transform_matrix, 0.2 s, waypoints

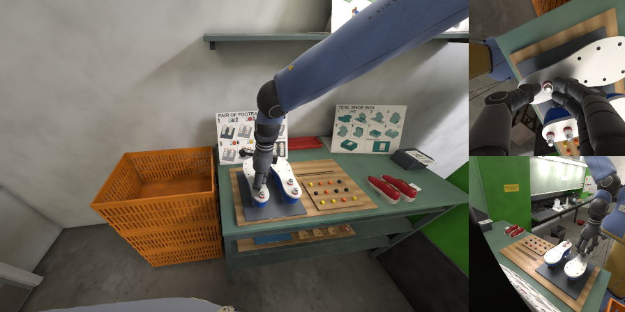R 561 91 150, 0 0 -100, 100 6 0, 19, tips 0 -22 177, 15 20 179, -15 20 178. Base. Camera 135 29 638, 72 29 -64, 37 -93 0
matrix: -0.056 0.998 0.000 0.561 0.998 0.056 -0.001 0.091 -0.001 0.000 -1.000 0.150; gripper: 0.019; thumb: 0.000 -0.022 0.177; index: 0.015 0.020 0.179; middle: -0.015 0.020 0.178
base: 0.000 0.000 0.000

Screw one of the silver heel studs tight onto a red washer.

matrix: 0.004 1.000 -0.002 0.561 1.000 -0.004 0.001 0.091 0.001 -0.002 -1.000 0.149; gripper: 0.004; thumb: 0.000 -0.016 0.177; index: 0.015 0.010 0.178; middle: -0.015 0.012 0.178
base: 0.000 -0.001 0.001
